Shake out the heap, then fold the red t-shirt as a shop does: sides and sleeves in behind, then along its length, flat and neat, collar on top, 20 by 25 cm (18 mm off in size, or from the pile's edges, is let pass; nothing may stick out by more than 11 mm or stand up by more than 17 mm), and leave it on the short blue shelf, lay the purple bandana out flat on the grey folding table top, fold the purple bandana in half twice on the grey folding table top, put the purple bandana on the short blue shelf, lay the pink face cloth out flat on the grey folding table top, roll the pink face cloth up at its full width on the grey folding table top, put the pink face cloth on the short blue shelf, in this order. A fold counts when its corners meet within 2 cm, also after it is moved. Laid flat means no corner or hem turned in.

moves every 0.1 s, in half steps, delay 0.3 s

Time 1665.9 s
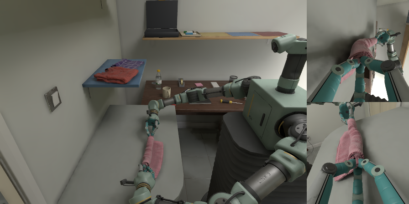C528 R496680471487535407433566534000t500489646i505500649m495503649e572639524 L490680405502536593458416534001t500514647i501497648m492501649e554638329

hold
R504498497
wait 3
R504498497504500497500 L503498499499500502500e493492508
R504500497509502496500 L503500499496500503500
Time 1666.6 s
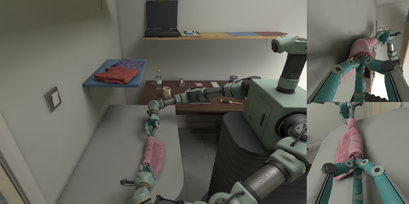C528 R496680471487535407432565534000t500490646i504500648m495503649e572639525 L490680405503536593458416534001t500514647i501497648m492501649e553638329

R504502497515502494500 L503502499492500502500
R504506500517502493500 L503504499490500501500
R504508500518502492500 L503506499488500500500
R504508500520502493500 L504508497487500500500
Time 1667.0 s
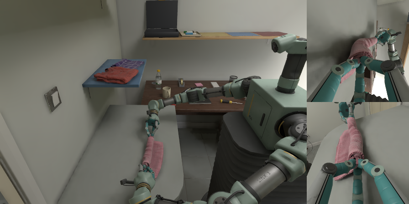C528 R496680471487538408433565536000t500490646i504500648m495503649e572638525 L490680405503537593459416535001t500514647i501497648m492501649e553637329

R504510500520504493500 L504508497486500501500
R504508500520504493500 L504506497486500501500
R504506500517504493500 L503504499488500500500
R504506500515502494500 L504502500491500500500
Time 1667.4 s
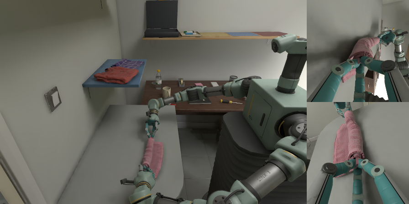C528 R496682471488547412436564543000t500490646i504500648m495502649e572636526 L490682405503542591459418540001t500514647i501497648m492501649e553636329

L502502501
hold
hold
hold
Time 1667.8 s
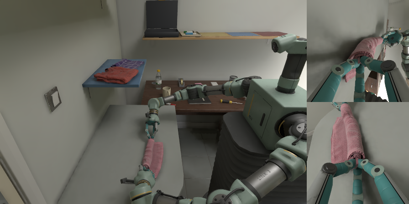C528 R496685472489557419440561551000t500489646i504500648m495502649e572634528 L490683405502549587459421546001t500514647i501497648m492501649e552634328

Rt500515492
Rt500511495i484493488m518491487
Rt500502498i497501495m504499494
Rt500497500i507507498m494504497
Rt500495501i509506499m493504498
Rt500496501i508504500m493503499
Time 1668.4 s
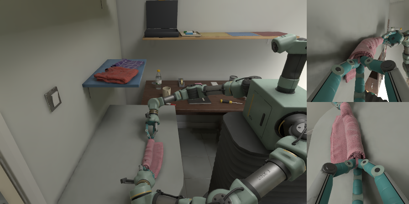C528 R496685472489558419440561551000t500489646i504500648m494503649e572633528 L490684405503550587459421546001t500514647i501497648m492501649e552634329

Rm496502500
Rt500499500i501501500m499500500
Rt500501500
Ri499499500
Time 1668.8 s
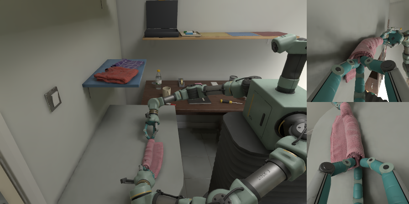C528 R496685472489558419440561552013t500485647i513507647m488508646e572633528 L490684405503550587459421546001t500514647i501497648m492501649e552634329

hold
R504496500
R504496502
R503494506
R503494511
R505492516
R506492519
R506490519 L504496500
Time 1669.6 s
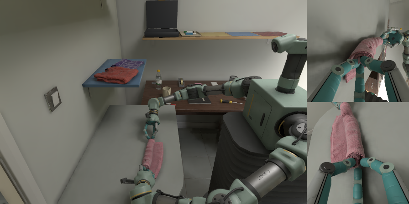C528 R497685472489558419440561552013t500486647i513507647m487507646e572633528 L490684405503550587459421546001t500514647i501497648m492501649e552634329

R504490518
R504488518
R505486516
R506484515
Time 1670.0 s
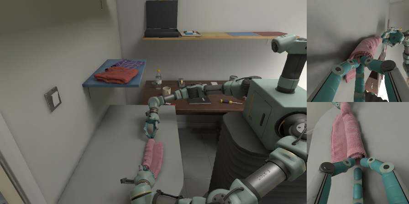C528 R497684475489558419440561552013t500486647i513507647m487507646e572633529 L490684405503550587459421546001t500514647i501497648m492501649e552634329

R505486512
hold
R503492504
hold
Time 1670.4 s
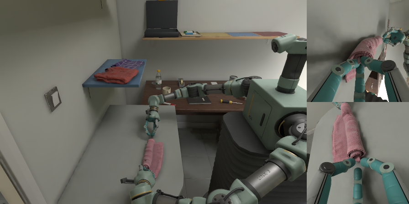C528 R497682478489558419440561552013t500486647i513507647m487507646e573631530 L490684405502550587459421546001t500514647i501497648m492501649e552634328

R503496499
L503496499
hold
hold
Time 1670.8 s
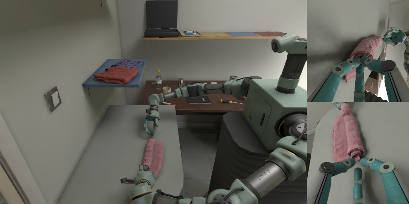C528 R497681479489558419440561552013t500486647i513507647m487507646e573631531 L490684405502550587459421546001t500514647i501497648m492501649e552634328

R504496497496516477500t500494500i505503500m495503500
R504494500493532455500t500486500i512507500m488507500
R504494500492546436500m489506500
R504492500491550429500
R504494500492552427500i503502500
R504494500492552427500e490486497
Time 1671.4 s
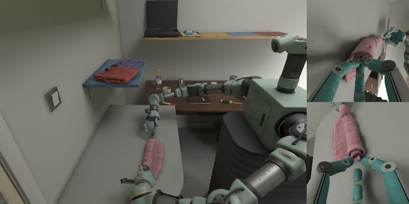C528 R497681479489557419450568554024t500479647i517510647m483510646e573631531 L490684405503550587459421546001t500514647i501497648m492501649e552634328

R504494500491552429500
R504494500491550429500
R504494500491550429500
R504494500491550429500
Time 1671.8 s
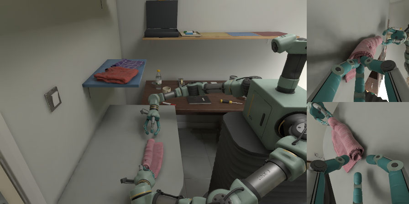C528 R497681480489557419499582558040t500472647i524514647m476514646e573629531 L490684405503550587459421546001t500514647i501497648m492501649e552634328

R504496500492552427500
R504494500492552427500
R504494500489552428500
R505494498489552428500
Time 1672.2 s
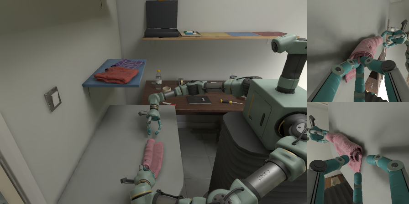C528 R498680480489557419548575547040t500472647i524514647m476514646e573627532 L490684405503550587459421546001t500514647i501497648m492501649e552634328

R505496498491552429500
R504496497492550427500
R503496499492550427500
R504496497489550428500
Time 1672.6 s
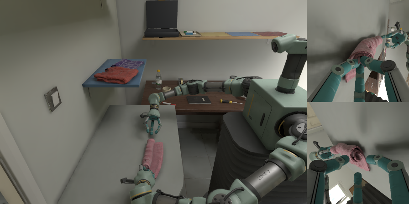C528 R498680480489557419585548522040t500472647i524514647m476514646e573626533 L490684405503550587459421546001t500514647i501497648m492501649e552634328

R504496497491552429500
R505496498491552429500
R504496497491550429500
R505496498489550428500
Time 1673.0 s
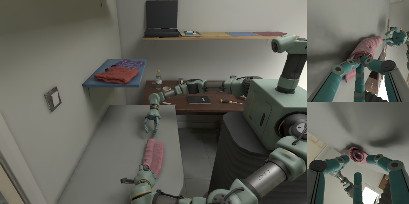C528 R498680480489557419599509493040t500472647i524514647m476514646e572625533 L490684405503550587459421546001t500514647i501497648m492501649e552634328

R504498497492550427500
R504498497492552427500
R504498497492550427500
R504498497491552429500
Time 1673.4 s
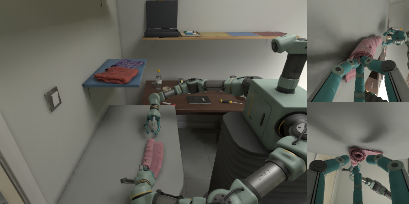C528 R498680480489557419588468465040t500472647i524514647m476514646e572624533 L490683405502550587459421546001t500514647i501497648m492501649e552634328

R504500497489550428500
R505502496491552429500e490490492
R505504496491550429500
R505504496492550427500
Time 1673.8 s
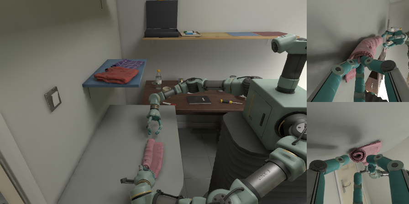C528 R498680480489557419559438448040t500472647i524514647m476514646e572623533 L490684405503550587459421546001t500514647i501497648m492501649e552634328

R504504497490550426500
R504504497490552426500
R504504497491552429500
R504506497491552429500
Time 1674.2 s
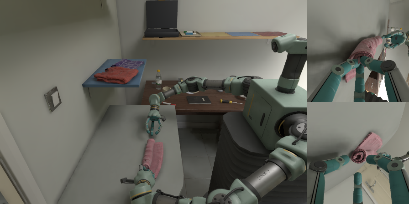C528 R499681479489557419505419442040t500472647i524514647m476514646e571621533 L490683405502550587459421546001t500514647i501497648m492501649e552634329

R504506497491550429500
R505506496491550429500
R505504496491550429500
R505506496492548432500
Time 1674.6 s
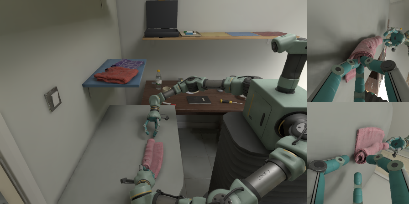C528 R499682479489557419461422451040t500472647i524514647m476514646e570620532 L490684405503550587459421546001t500514647i501497648m492501649e552634329

R504502497495534451500
R504500497496520473500
hold
hold
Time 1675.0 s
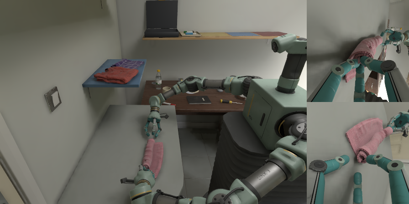C528 R499684478489557419417449475040t500472647i524514647m476514646e570619531 L490684405503550587459421546001t500514647i501497648m492501649e552634329

hold
Ri496498501
hold
Ri496498501
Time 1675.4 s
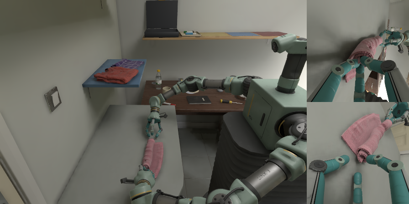C528 R499684478489557419410459484040t500472647i524514647m476514646e569619531 L490684405503550587459421546001t500514647i501497648m492501649e552634329

Ri496498501
Ri496497501
Ri496497501
Ri495497500
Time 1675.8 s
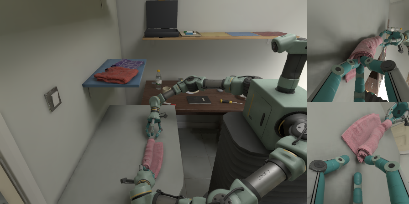C528 R499684478489557419410459484038t500472647i521512648m476514646e570619531 L490684405503550587459421546001t500514647i501497648m492501649e552634329

Ri494497499
Ri493496498
Ri494497498
hold
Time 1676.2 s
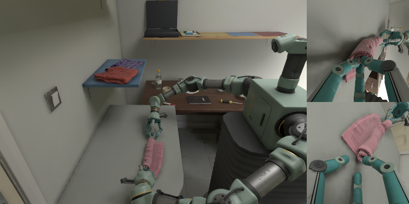C528 R499684478489557419410459484034t500472647i516509649m476514646e570619531 L490684405502550587459421546001t500514647i501497648m492501649e552634329

Ri498499499
hold
hold
Ri493496496
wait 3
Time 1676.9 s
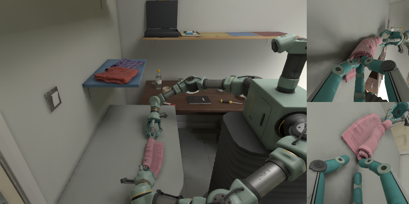C528 R499684478489557419410459484028t500472647i509505647m476514646e570619531 L490684405503550587459421546001t500514647i501497648m492501649e552634329

hold
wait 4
R497502496499498502500
R493506492
R494510485497500501500
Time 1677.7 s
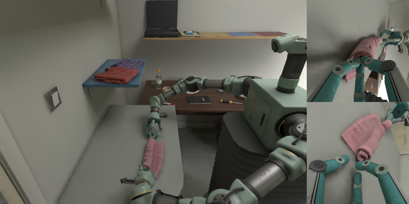C528 R499684478489557419410459484023t500472647i502502643m476514646e570619531 L490684405503550587459421546001t500514647i501497648m492501649e552634329

R497508480
R501506478
R501502478
R502500480
